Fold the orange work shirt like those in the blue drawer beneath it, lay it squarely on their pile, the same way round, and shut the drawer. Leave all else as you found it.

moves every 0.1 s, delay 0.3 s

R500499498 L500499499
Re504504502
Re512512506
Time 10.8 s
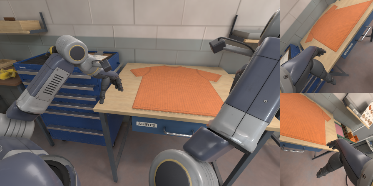C531 R576559330500600500554500584096t515488623i521606624m504606625r487607622l472604602e521562274 L473575364500600500446500416096t515512623i521394624m504394625r487393622l472396602e408574312 E533531

R501500499e516514508 L501499498
Re516513507
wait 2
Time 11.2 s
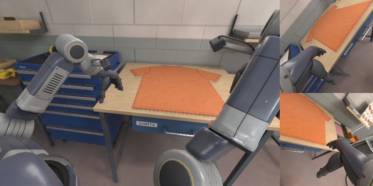C531 R576558330500600500554500584096t515488623i521606624m504606625r487607622l472604602e524564276 L473574364500600500446500416096t515512623i521394624m504394625r487393622l472396602e408574312 E533531

hold
hold
hold
B497499504
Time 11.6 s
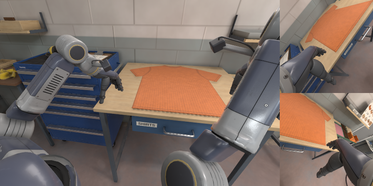C531 R576558330500600500554500584096t515488623i521606624m504606625r487607622l472604602e528567277 L473575364500600500446500416096t515512623i521394624m504394625r487393622l472396602e408574312 E533531

B489496515
B478492531
B468487546
B460484557
B455482564
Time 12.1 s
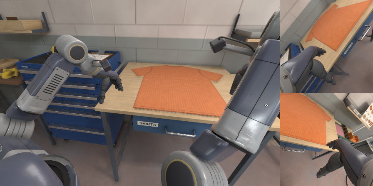C531 R575559330500600499554501584096t515488623i521606624m504606625r487607622l472604602e527567276 L472575364500600499446499416096t515512623i521394624m504394625r487393622l472396602e407574310 E533531

B454481567
B455481565
R502501500 B459483559
B466486549
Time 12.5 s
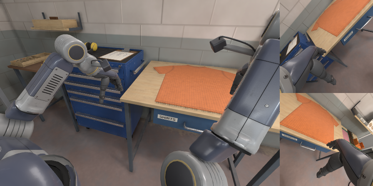C531 R575558329500600500554500584096t515488623i521606624m504606625r487607622l472604602e528567277 L472575364500600500446500416096t515512623i521394624m504394625r487393622l472396602e408574311 E533531

B476490535
B487495520
hold
hold
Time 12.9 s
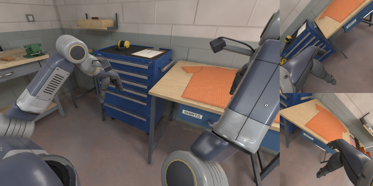C531 R576558330500600500554500584096t515488623i521606624m504606625r487607622l472604602e528567278 L473574365500600500446500416096t515512623i521394624m504394625r487393622l472396602e409574313 E533531

hold
hold
hold
hold
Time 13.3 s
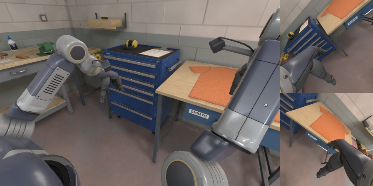C531 R576559330500600499554500584096t515488623i521606624m504606625r487607622l472604602e528567277 L473575365500600500446500416096t515512623i521394624m504394625r487393622l472396602e408574312 E533531

hold
hold
hold
hold
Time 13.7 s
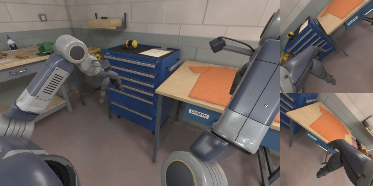C531 R575558330500600500554500584096t515488623i521606624m504606625r487607622l472604602e528567278 L473575364500600500446500416096t515512623i521394624m504394625r487393622l472396602e408574312 E533531

E493501
E471506
E439512
E407518
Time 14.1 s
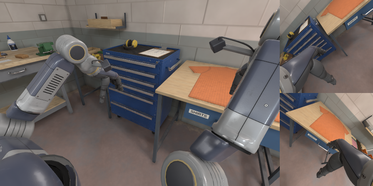C531 R575558330500600500554500584096t515488623i521606624m504606625r487607622l472604602e528567277 L472575364500600500446500416096t515512623i521394624m504394625r487393622l472396602e408574312 E533531

E388521
E387522
E404519
E437512
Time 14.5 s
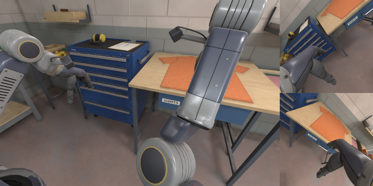C534 R544557346500600500529500596096t515488623i521606624m504606625r487607622l472604602e512566282 L436573351500600500471500404096t515512623i521394624m504394625r487393622l472396602e388573283 E517534

hold
hold
hold
hold
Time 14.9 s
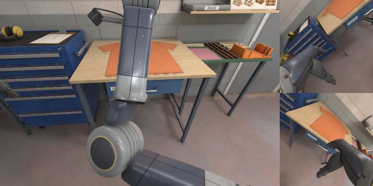C538 R495555353500600500490500600096t515488623i521606624m504606625r487607622l472604602e490564282 L393572317500600500510500400096t515512623i521394624m504394625r487393622l472396602e375571235 E495539

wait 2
R505512500505500501500t500502501i500498501m500498500r500498500l500498501e494511488 Le500500501
R509525502510500502500t500505501r500494500l500496502e491527481
R511532504513500502500t500517504i500492503m500495501e495541482
R512535507515500501500t500504501i500494501m500493500r500495500l500497502e500548483
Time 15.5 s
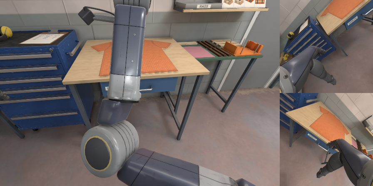C538 R492555353500600500488500599096t515488623i521606624m504606625r487607622l472604602e489564282 L391572314500600500512500401096t515512623i521394624m504394625r487393622l472396602e375571232 E493539

R512538510516500501500t500503500i500496500m500496500r500495500l500495503
R512540513517500502500t500502499i500497499m500494500r500491500l500495503
R511541516518499503500t500507499i500497498m500490500r500495500l501493503
R510542518519500503500t500508499i500496498m500492500r500493500l501494502
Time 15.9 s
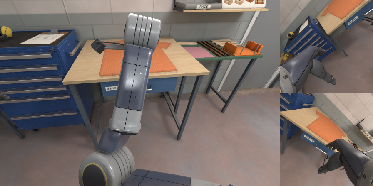C538 R496569356498598518488481598086t515499626i521598627m504601626r488601622l472600604e487580274 L391572314500600500512500401096t515512623i521394624m504394625r487393622l472396602e375571232 E493539

R509542520519500502500t500507500i500493499m500490500r500495500l500495502e531555477
R509541522519500502500t500503500i500490500m500495500r500492500l500494501
R508539524518500503500t500504500i500495500m500495500r500495500
R506538527517500503500i500496500m500495500r500495500l500497500
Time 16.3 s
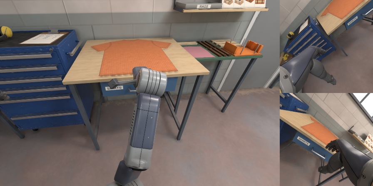C538 R500587365494589544489455589073t515504625i521592626m504591626r488593622l473592608e495606266 L391572314500600500512500401096t515512623i521394624m504394625r487393622l472396602e375571232 E493539

R505535530516500502500t500503500i500496500m500495500r500495500l500497500
R504532531515500502500t500504500m500495500r500495500l500496500
R502528529514500502500t500504500i500495500m500495500r500495500
R502523525512500502500t500504500l500498500
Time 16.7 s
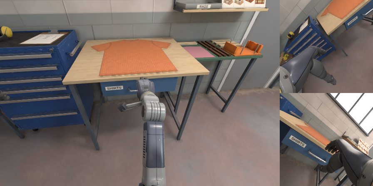C538 R503604377491574566490433574060t515509625i521584626m504584626r488585622l473585610e511625258 L391572314500600500512500401096t515512623i521394624m504394625r487393622l472396602e375571232 E493539

R501512514507500501500t500501500i500499500m500499500
R501503504t500509499i500495499m500497499
Rt500502500i500499500m500500499
hold
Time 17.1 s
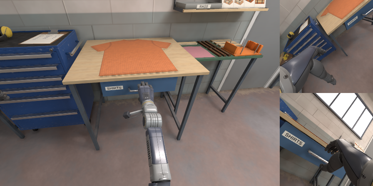C538 R504617390489559580492419559050t515513625i521578626m504578626r488579622l473581610e520630260 L391572314500600500512500401096t515512623i521394624m504394625r487393622l472396602e375571232 E493539

Ri500502500m500501500
hold
R502498499
hold
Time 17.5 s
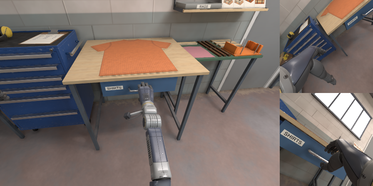C538 R504617391489558581493418557046t515517625i521577625m504578625r488578622l473581610e521630261 L391572314500600500512500401096t515512623i521394624m504394625r487393622l472396602e375571232 E493539

hold
hold
R500502506t500504499i500499500r500497500l500497500
R499505513t501513498i500494500m500497500r500494500l500494500
R499507517t500505500i500496500m500496500l500497500
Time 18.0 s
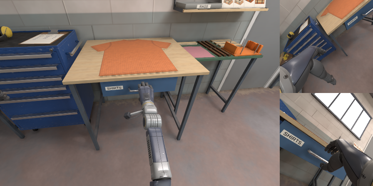C538 R504617391489558581493418557047t515516625i521577625m504578625r488578622l473581610e521630261 L391572314500600500512500401096t515512623i521394624m504394625r487393622l472396602e375571232 E493539

R499508518t500503500i500496500m500496500r500495500l500497500
R498509518t499500501i500496500m500496500l500497500
R498510517m500496500r500497500
R499510515t500499500i500499500m500499500l500497500
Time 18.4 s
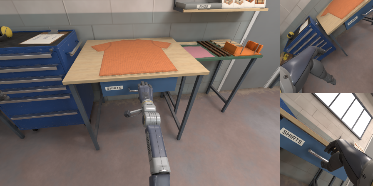C538 R504619396489558581493418557035t516524623i521573625m504575625r488573622l473576610e521629265 L391572314500600500512500401096t515512623i521394624m504394625r487393622l472396602e375571232 E493539

R500509512t501509498i500496499m500498500
R500505507t500501500i500499500m500498500
Rt500507499i500497500m500499500
Rt499496501i500501501m500499501
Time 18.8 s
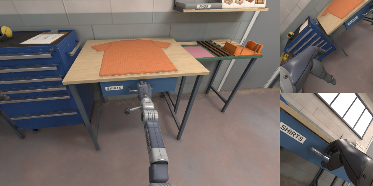C538 R503624404489558581492418557031t515524624i521570625m504571625r488570622l473573610e521627272 L391572314500600500512500401096t515512623i521394624m504394625r487393622l472396602e375571232 E493539

hold
Rt500501501i500497500m500497500r500496500l500496500
Ri500495500m500494500r500495500
Rt500505500i500495500r500495500l500495500
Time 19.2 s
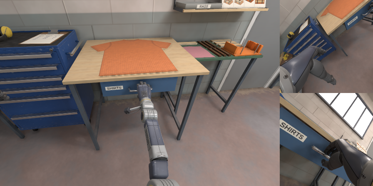C538 R502625406489558581492418557026t515528624i521568625m504570625r488569622l473572610e522626274 L391572314500600500512500401096t515512623i521394624m504394625r487393622l472396602e375571232 E493539

R501499499t500505500i500495500m500495500r500495500l500494500
Rt500504500i500495500m500494500r500495500l500494500
Rt500504500i500495500m500494500r500495500l500494499
Rt500505500i500495500m500494500r500495500l500494499
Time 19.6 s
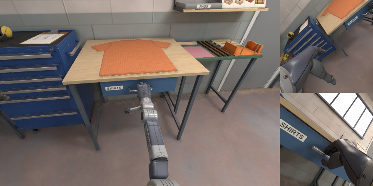C538 R502626406489558581493418557018t515530625i521563625m504564626r488564622l473567610e522626274 L391572314500600500512500401096t515512623i521394624m504394625r487393622l472396602e375571232 E493539

Rt500505500i500494500m500494500r500495500l500494500
Rt500505500i500494500m500494500r500500499
Rt500505500i500499500m500494500r500501499l500495500
Rt500502499i500497499m500498499r500498499l500499500
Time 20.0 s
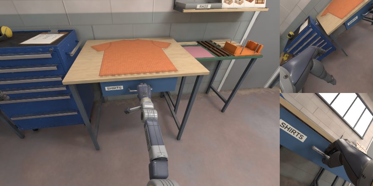C538 R502625406489558581492418557007t515536625i521557626m504557626r488559622l472559609e522626274 L391572314500600500512500401096t515512623i521394624m504394625r487393622l472396602e375571232 E493539

Rt501514494i499490496m500496497r500498499l501498499
Rt503527487i499483493m500493495r500497499l501497499
Rt505534482i499479490m501490494r501496498
Rt504532483
hold
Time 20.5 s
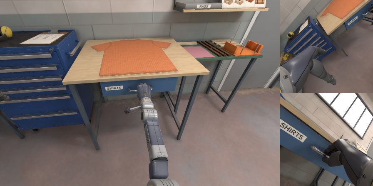C538 R502625406489558581492418557000t515539624i521555626m504554626r487559622l472557610e522626274 L391572314500600500512500401096t515512623i521394624m504394625r487393622l472396602e375571232 E493539

Rr500497499l501496499
hold
hold
hold
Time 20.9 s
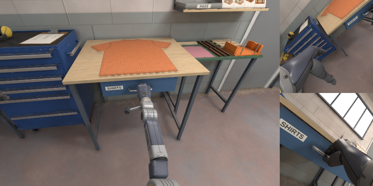C538 R502626406490558581491418557000t515541623i519554625m505552625r488558621l472557610e522626274 L391572314500600500512500401096t515512623i521394624m504394625r487393622l472396602e375571232 E493539

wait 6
R502499492
R503499486e506508490
R503499481e510511486
R504498477e512513483
R504498474e511513481
R504498475e510511481
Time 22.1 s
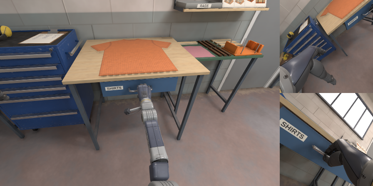C539 R503625404490558581491418557000t515542623i519555625m505553625r487559621l472557610e522627272 L391572313500600500512500401096t515512623i521394624m504394625r487393622l472396602e375571231 E493539

R504498475e509509481
R504498474e509509480
R504498473e510508479
R505498473e510508479
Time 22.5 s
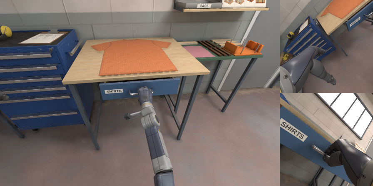C539 R504625396490558581491418557000t515542623i519555625m505553625r487559621l472558610e527632266 L391571313500600500512500401096t515512623i521394624m504394625r487393622l472396602e375571231 E493539

R504499472e512508479
R504499472e514508479
R504499472e515507479
R504499471e517506479
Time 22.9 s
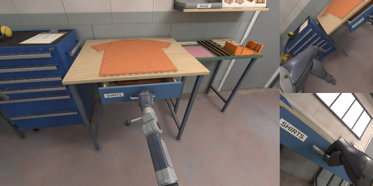C539 R505625387490558581491418557000t515542623i519555625m505553625r487559621l472558610e531635258 L391572313500600500512500401096t515512623i521394624m504394625r487393622l472396602e375571231 E493539

R504499471
R504498471
R504498472
R504498472
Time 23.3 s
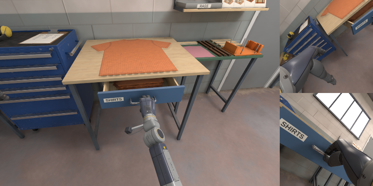C538 R506626377490558581491418557000t515542623i519555625m505553625r487559621l472558610e537638250 L391572314500600500512500401096t515512623i521394624m504394625r487393622l472396602e375571232 E493539

R504498471
R504498472
R504498473
R504498473
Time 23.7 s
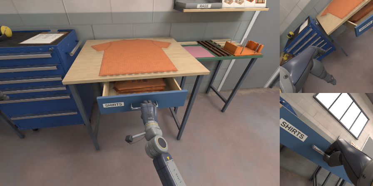C539 R508626366490558581491418557000t515542623i519555625m505553625r487559621l472558610e547640243 L391572314500600500512500401096t515512623i521394624m504394625r487393622l472396602e375571232 E493539

R504498473
R504498474
R503498475
R503498476
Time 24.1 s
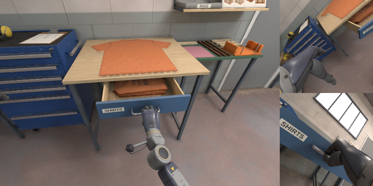C538 R509626357490558581491418557000t515542623i519555625m505553625r487559621l472558610e560640239 L391572314500600500512500401096t515512623i521394624m504394625r487393622l472396602e375571232 E493539

R503498477
R503498478
R503498479e521494501
R503498481
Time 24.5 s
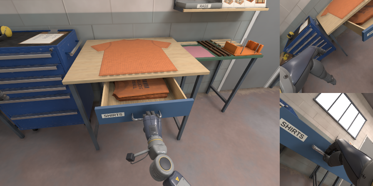C538 R510626349490558581491418557000t515542623i519555625m505553625r487559621l472558610e570638238 L391572314500600500512500401096t515512623i521394624m504394625r487393622l472396602e375571232 E493539

R502498486
hold
hold
hold
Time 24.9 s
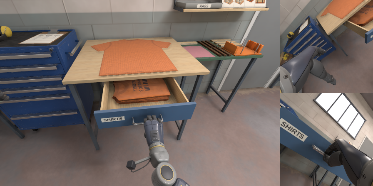C538 R511625343490558581491418557000t515542623i519555625m505553625r487559621l472558610e578636238 L391572314500600500512500401096t515512623i521394624m504394625r487393622l472396602e375571232 E493539

R501498490
R502498486
R502498483
R503498481
R503498480
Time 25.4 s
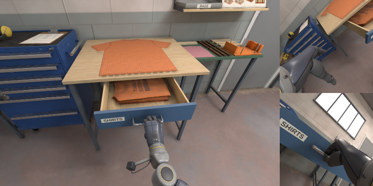C538 R511625342491558581491418557000t515542623i519555625m505553625r487559621l472558610e580635237 L391572314500600500512500401096t515512623i521394624m504394625r487393622l472396602e375571232 E493539

R503498480
R503498479
R503498478
R503498478
